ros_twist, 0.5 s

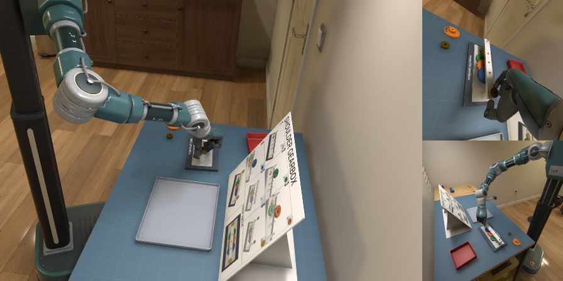R 432 -334 60, -1 -1 -100, 75 66 -1, 17, tips 16 24 106, 17 69 108, 7 43 74, -10 40 66, -21 39 59. Base. Camera 85 -1275 801, 30 77 -57, 94 -32 7

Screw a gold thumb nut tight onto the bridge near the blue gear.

twist: {linear: {x: 0.001, y: 0.007, z: 0.000}, angular: {x: 0.02, y: -0.01, z: 1.86}}
gripper: {position: 0.018}
thumb: {thumb_x: 0.000, thumb_y: 0.000, thumb_z: 0.000}
index: {index_x: 0.000, index_y: 0.000, index_z: 0.000}
middle: {middle_x: 0.000, middle_y: 0.000, middle_z: 0.000}
ring: {ring_x: 0.000, ring_y: 0.000, ring_z: 0.000}
little: {little_x: 0.000, little_y: 0.000, little_z: 0.000}
cmd_vel: {linear: {x: 0.000, y: 0.000}, angular: {z: 0.000}}
